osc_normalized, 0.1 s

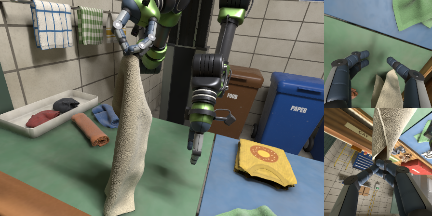R 662 63 1214, 71 17 -69, -51 79 -33, 0, tips 0 -7 145, 12 4 147, -12 0 146. L 586 225 950, 0 0 -100, 98 20 0, 39, tips 0 29 145, 12 -28 147, -12 -28 147. Base. Camera 1011 264 1273, -86 -29 -43, -36 93 8

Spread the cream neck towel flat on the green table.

[0.002, 0.012, -0.004, 0.083, 0.013, -0.053, 1.00, 0.000, 0.000, 0.000, 0.000, 0.000, 0.000, 0.000, 0.000, 0.000, 0.000, 0.000, 0.000, 0.000, 0.000, 0.000, 0.37, 0.000, 0.000, 0.000, 0.000, 0.000, 0.000, 0.000, 0.000, 0.000, 0.000, 0.000, 0.000]
